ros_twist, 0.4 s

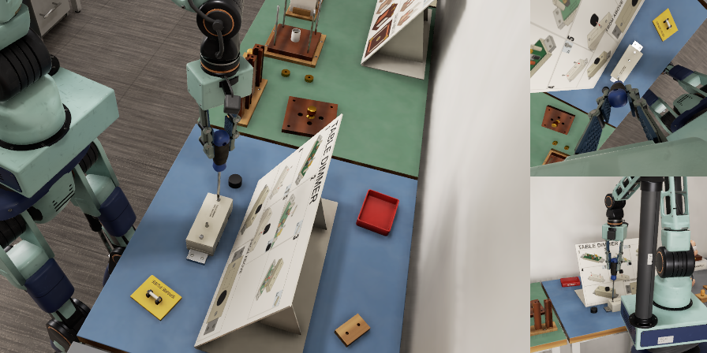R 372 133 1071, -1 0 -100, -51 -86 0, 31. Base. Camera 710 -442 1750, -25 61 -76, 89 46 7

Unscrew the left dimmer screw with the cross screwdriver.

twist: {linear: {x: -0.009, y: -0.002, z: -0.001}, angular: {x: -0.03, y: 0.01, z: -2.08}}
gripper: {position: 0.001}
cmd_vel: {linear: {x: 0.000, y: 0.000}, angular: {z: 0.000}}
